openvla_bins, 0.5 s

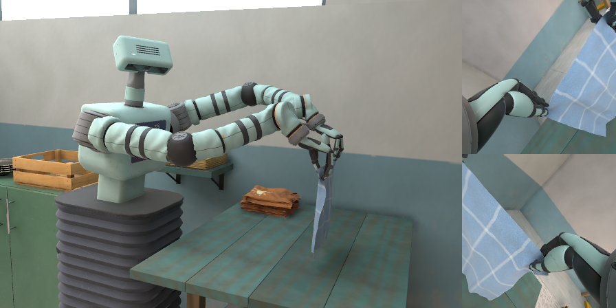R 256 59 1195, 12 99 9, 96 -9 -27, 0, tips 12 35 105, 18 43 106, 4 40 107. L 335 11 1400, 12 99 8, -82 5 57, 0, tips 12 -36 105, 20 -42 105, 3 -40 107. Base. Camera 1324, 3 -99 -16

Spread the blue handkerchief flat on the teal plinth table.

115 149 138 121 131 112 0 128 128 128 128 128 128 128 128 128 114 152 136 121 130 112 0 128 128 128 128 128 128 128 128 128 128 128 128
